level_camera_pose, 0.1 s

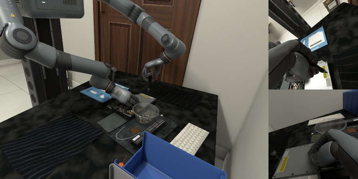R 36 427 749, 64 63 45, 58 -1 -82, 0, tips 17 42 122, 24 54 125, 6 44 71, -13 41 63. L 114 337 837, -5 100 -3, 95 3 -32, 8, tips 16 -34 123, 25 -58 124, 6 -59 124, -14 -43 56. Base. Camera 960, 3 44 90, 100 -7 0
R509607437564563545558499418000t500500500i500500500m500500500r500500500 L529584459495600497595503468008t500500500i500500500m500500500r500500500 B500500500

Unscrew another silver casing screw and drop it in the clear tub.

Rt499501500i500498499 L529584459495600497595503468000t505465483i499518492m500519489
